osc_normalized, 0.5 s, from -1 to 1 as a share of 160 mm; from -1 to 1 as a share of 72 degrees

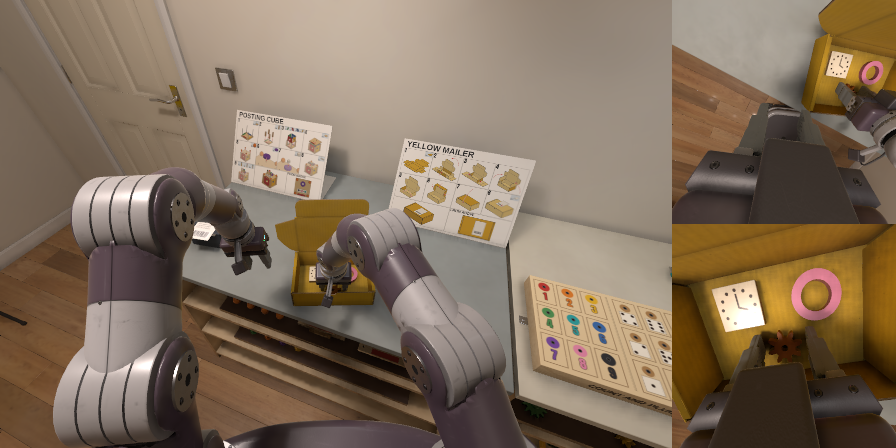R 537 2 26, 27 0 -96, 0 -100 0, 55. L 506 194 175, 17 -11 -98, -1 -99 10, 40. Base. Camera 26 0 774, 72 -1 -69, -1 -100 0

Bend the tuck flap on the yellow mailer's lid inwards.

[0.001, 0.001, 0.267, 0.000, 0.000, 0.000, -0.17, -0.003, 0.003, 0.258, 0.000, 0.000, 0.000, 0.14, 0.000, 0.000, 0.000]
